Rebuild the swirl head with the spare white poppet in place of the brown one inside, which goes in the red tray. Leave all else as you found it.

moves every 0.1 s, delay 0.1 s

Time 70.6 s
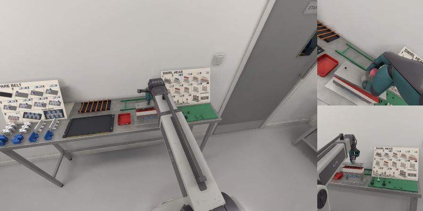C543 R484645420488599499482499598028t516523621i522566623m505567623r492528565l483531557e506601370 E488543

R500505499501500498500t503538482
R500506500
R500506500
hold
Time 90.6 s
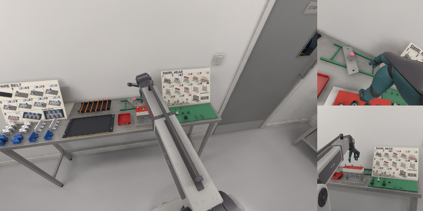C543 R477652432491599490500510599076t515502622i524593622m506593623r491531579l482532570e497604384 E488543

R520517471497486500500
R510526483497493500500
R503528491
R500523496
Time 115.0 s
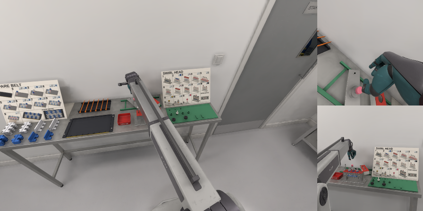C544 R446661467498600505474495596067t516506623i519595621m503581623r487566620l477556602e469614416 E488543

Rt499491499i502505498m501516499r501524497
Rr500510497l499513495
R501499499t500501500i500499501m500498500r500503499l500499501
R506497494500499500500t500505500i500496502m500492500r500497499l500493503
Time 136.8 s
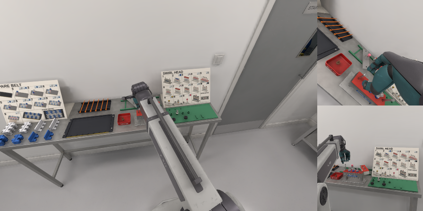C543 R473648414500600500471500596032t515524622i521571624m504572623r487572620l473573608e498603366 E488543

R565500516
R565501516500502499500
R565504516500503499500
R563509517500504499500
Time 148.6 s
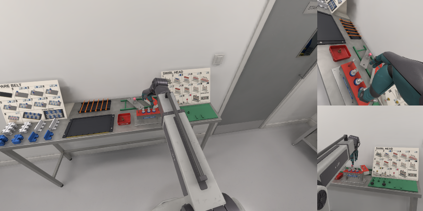C543 R483649419500600500438500578093t515492623i523602620m506603623r490538593l478543594e510604376 E488543

Rr502489483l505482473
Rl502494487
Rr500499497l502498496
R501500506499505500500t500504500i500497501m500497500r500498494l501499496
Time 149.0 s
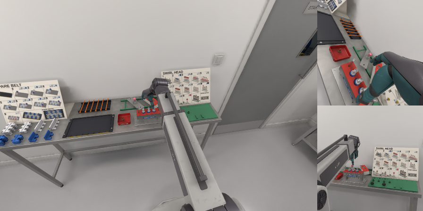C543 R483649419500600500438500578093t515490622i524604619m506605623r491533583l481533574e510604376 E488543

R501501515499513501500t500507500i500494502m500493500
R502502527498522501500t500510500i500491503m500490500
R502502537497530501500t500502500i500499500m500499500
R502503542497535501500t500513500i500494501m500494500r500499497l501500498
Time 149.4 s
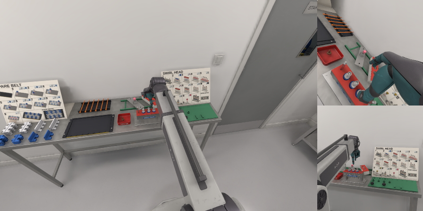C543 R484650429498600497462502593084t515498623i524597621m506597623r491531579l481532571e506604383 E488543

R502504544498537501500t500500499i500498501m500498500r500500499l501500500
R503507544498538501500t500502500m500496500
R503513545497538502500t500499500i500498501m500500499
R503522544497537502500t500501500i500498501m500498500
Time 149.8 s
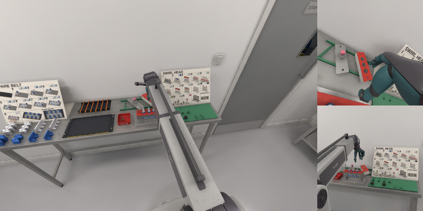C543 R484653447493600494515507599078t515502622i524594622m506594623r491531578l482532570e496605398 E488543

R503531542498535503500m500499500
R504538539498533503500
R504540535498529502500
R503536529499524502500
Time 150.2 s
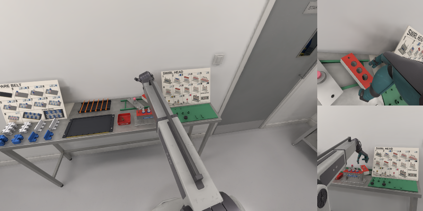C544 R485667463486599495558512581075t515502622i524592622m506593623r491531578l482532570e488616417 E488543

R502528522499518502500
R502517513500512501500
R502507506
R501501501500501500500
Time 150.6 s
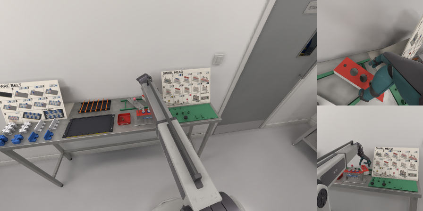C544 R486675469484599497572514568075t515502622i524592622m506593623r491531578l482532570e485623425 E488543

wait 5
R500499500
hold
hold
R501500500
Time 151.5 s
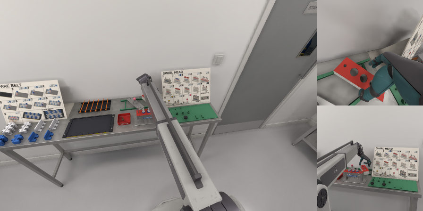C544 R485675469484599497571514569075t515502622i524592622m506593623r491531578l482532570e485623425 E488543

R501502500
R500509500
R499516500t500501500i500498501m500499500
R498519500t500502500
R498519500t500513500i500493501m500493500r500499497l501500499
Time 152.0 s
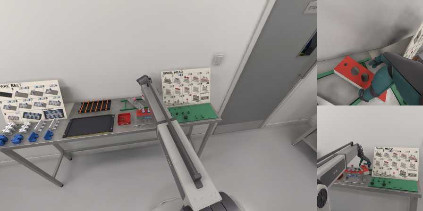C544 R485679469484599497571514569074t515503622i524591622m506593623r491531578l482532570e484627425 E488543

R498517500t500502500i500499500m500498500r500500499l500501501
R499513500t500509500i500495501m500495500r500500499l501500500
R500508500t500495500i500503500m500501500r500500501l500501501
hold
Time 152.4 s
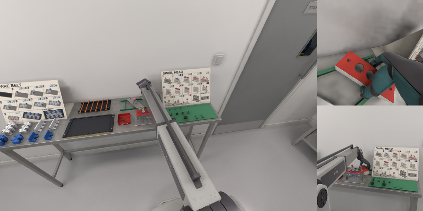C544 R484686469484599497571514569061t515511622i524587623m506588623r491531578l482532570e484632425 E488543

hold
Rt500501499i500499500m500498500
Rt500506499i500495500m500494500
Rt500509500i500492500m500491500
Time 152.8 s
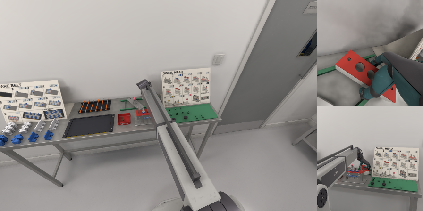C544 R484686469484599497571514569066t515507622i524589623m506588623r491531579l482533570e484633425 E488543

Rt500510500i500491500m500489500
Rt500508500i500490500m500489500
Rt500495500i500497500m500499500
Rt501508499i499495500m500494498r500500497l501499499
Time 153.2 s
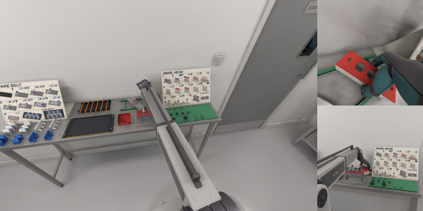C544 R484686469484599497571514569053t515512622i524580623m506580624r491531579l482533570e484632425 E488543

Rt502523495i499489499m500488496r500499496l501499497
Rt502533491i499484498m500483495r500499496l502499496
Rt502531492i499484498r500499496l502499496
R500499500t502533491i498481498m499480495r500499496l502500496
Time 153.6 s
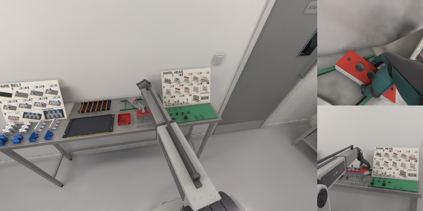C544 R484686469484599497571514569051t515514622i524580623m507580623r491530575l483531566e484633425 E488543

Rr500499496l501499496
Rr500499496l501499496
Rr500499496l500499496
Rr500499496
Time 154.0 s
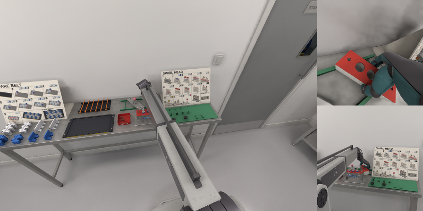C544 R484686469484599497571514569051t515514622i523580623m506580623r492529570l484530560e484632425 E488543

R501499500r500499496
R501496500r500500496l501501498
R501491500
R501483500
R501477500t503533490i499481497r500500497
